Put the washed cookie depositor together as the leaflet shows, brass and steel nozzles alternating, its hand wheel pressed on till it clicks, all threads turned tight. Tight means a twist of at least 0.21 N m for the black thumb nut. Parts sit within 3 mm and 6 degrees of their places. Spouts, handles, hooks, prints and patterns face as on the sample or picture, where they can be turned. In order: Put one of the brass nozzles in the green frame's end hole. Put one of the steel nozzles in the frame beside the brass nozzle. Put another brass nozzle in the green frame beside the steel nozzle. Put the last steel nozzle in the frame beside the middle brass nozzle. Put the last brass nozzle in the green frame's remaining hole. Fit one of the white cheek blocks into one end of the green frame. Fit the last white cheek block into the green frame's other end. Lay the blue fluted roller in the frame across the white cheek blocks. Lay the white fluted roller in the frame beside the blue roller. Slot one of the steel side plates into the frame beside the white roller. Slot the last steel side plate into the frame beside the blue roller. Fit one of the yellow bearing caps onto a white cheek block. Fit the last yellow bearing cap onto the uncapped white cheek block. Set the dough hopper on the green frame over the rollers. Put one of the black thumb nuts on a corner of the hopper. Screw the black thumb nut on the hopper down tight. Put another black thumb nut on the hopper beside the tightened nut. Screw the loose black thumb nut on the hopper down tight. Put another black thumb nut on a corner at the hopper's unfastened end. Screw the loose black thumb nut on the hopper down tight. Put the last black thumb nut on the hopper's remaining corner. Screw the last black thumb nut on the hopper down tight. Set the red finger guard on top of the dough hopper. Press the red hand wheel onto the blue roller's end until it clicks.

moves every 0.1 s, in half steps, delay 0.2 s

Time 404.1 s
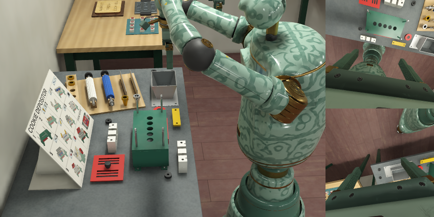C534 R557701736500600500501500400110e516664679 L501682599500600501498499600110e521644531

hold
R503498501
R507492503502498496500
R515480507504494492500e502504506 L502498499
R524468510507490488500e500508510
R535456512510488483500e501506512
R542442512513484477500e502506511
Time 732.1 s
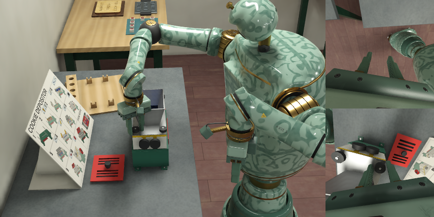C534 R468743575498600501420499440036e483677645 L543702471500600500525500597043e605667439

R500500500502394499500
R500500500500394500500
R500498500500402500500
R501500502500440500500
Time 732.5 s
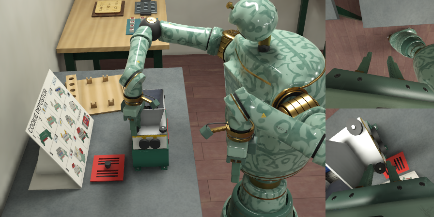C534 R468743575499600501486501401036e484673644 L543702471500600500525500597043e605667439

R500498500500480500500
hold
R500500500500500500500
hold
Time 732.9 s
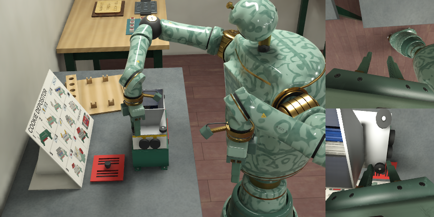C534 R468743575499600501532501405036e484671644 L543702471500600500525500597043e605667439

R503498501500508500480
R501498502500546500500
R503498501500586500500
R501498502500606500500
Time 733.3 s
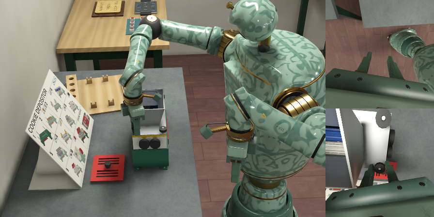C534 R468743575499600501530501405026e484671644 L543702471500600500525500597043e605667439

R501498502500608500500
R501498502500610500500
R501498502500610500500e498522504
R501498502500610500500
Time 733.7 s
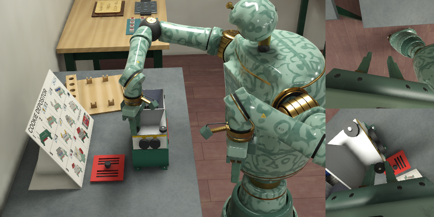C534 R468743575499600501460500408026e483674645 L543702471500600500525500597043e605667439

R501498502500608500500
R501498502500608500500
R502498503500610500500
R502498503500610500500
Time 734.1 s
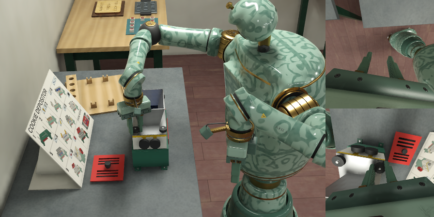C534 R468743575499600501406499467026e483678645 L543702471500600500525500597043e605667439

R502498503500608500500
R502498503500608500500
R502498503500610500500
R502498503500610500500
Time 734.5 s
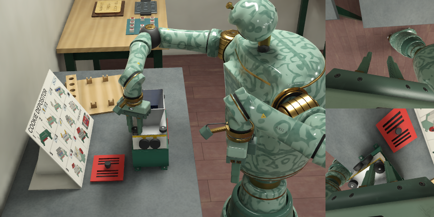C534 R468743574499600501411499546026e483682646 L543702471500600500525500597043e605667439

R501498502500608500500
R502498503500608500500
R502498503500610500500e501528502
R502498503500610500500
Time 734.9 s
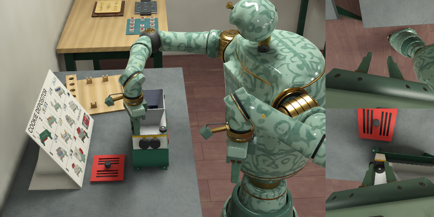C534 R468743575499600500464499593025e483687646 L543702471500600500525500597043e605667439

R502498503500608500500
R501498502500608500500
R501498502500610500500
R502498503500610500500
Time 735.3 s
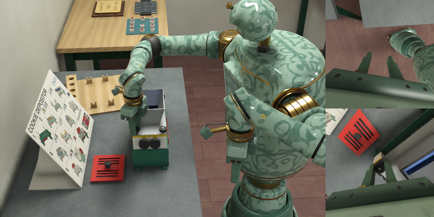C534 R468743574499600500552500585025e483692646 L543702471500600500525500597043e605667439

R501498504500608500500
R501496504500608500500
R501496504500610500500
R501496504500610500500e504532492
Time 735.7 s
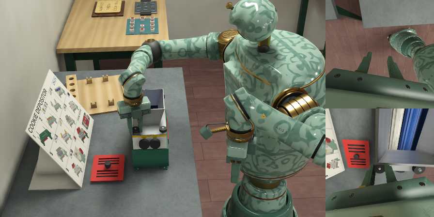C534 R468743574499600500595501530025e484698646 L543702471500600500525500597043e605667439

R501496504501602502500
R499496503501564502500
hold
hold
